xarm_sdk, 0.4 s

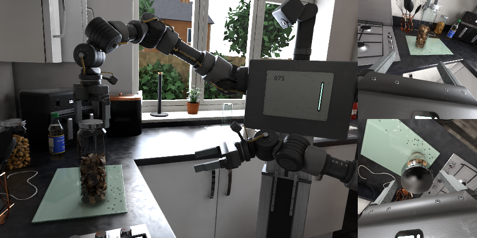R 519 -593 283, 0 0 -100, 7 100 0, 110. L 432 -251 186, 33 -90 -30, -94 -35 1, 110. Camera 1155 -1 473, -89 -40 -20, -41 91 4
right.set_servo_cartesian([519.0, -592.9, 283.0, 179.9, 0.0, 176.0])
right.set_gripper_position(850)
left.set_servo_cartesian([432.2, -251.3, 185.6, 178.7, -72.8, -68.6])
left.set_gripper_position(846)

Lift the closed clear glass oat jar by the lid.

right.set_servo_cartesian([502.0, -581.0, 316.9, 181.7, 3.0, 176.2])
left.set_servo_cartesian([432.2, -251.5, 185.4, 178.7, -72.7, -68.6])
left.set_gripper_position(850)
